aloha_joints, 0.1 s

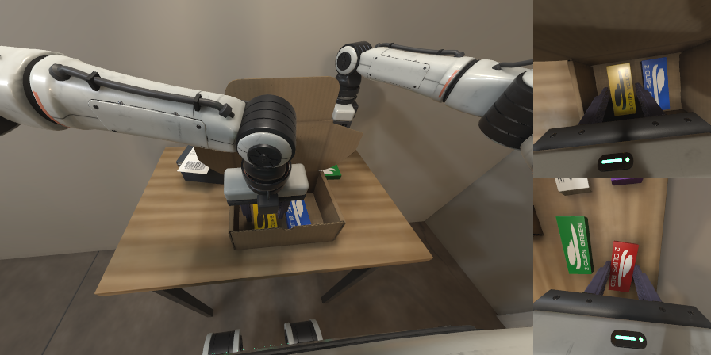R joints 100 29 -102 57 101 -88 -51, 602 -255 17, 0 0 -100, 98 -21 0, 51. L joints 107 9 -98 111 92 -81 101, 372 -27 24, 21 0 -98, 0 -100 0, 62. Torso joints 195. Base. Head -6 47. Camera 150 -8 384, 68 -7 -73, -10 -99 0
[1.869, 0.151, -1.712, 1.929, 1.605, -1.421, 1.766, 0.48, 1.739, 0.508, -1.788, 1.003, 1.766, -1.542, -0.885, 0.40, 0.195, 0.000, 0.000, 0.000, -0.103, 0.813]

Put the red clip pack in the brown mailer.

[1.870, 0.152, -1.709, 1.929, 1.608, -1.423, 1.764, 0.48, 1.739, 0.508, -1.787, 1.003, 1.767, -1.543, -0.885, 0.36, 0.195, 0.000, 0.000, -0.001, -0.103, 0.813]
